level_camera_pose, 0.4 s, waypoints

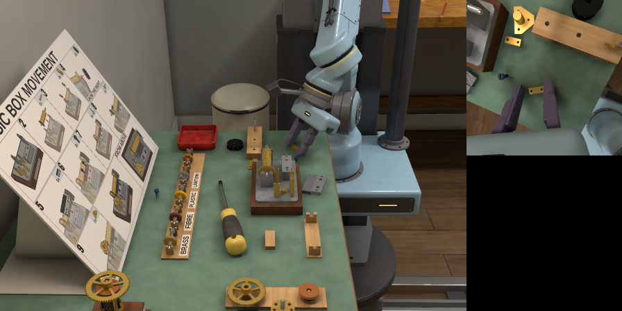R 99 625 1062, -45 86 -25, -49 -1 87, 31. Base. Camera 641, -2 52 85, 100 4 0
R525656516455586475451499587031 B500500500

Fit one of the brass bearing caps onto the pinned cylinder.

R525656515455586475451499587000
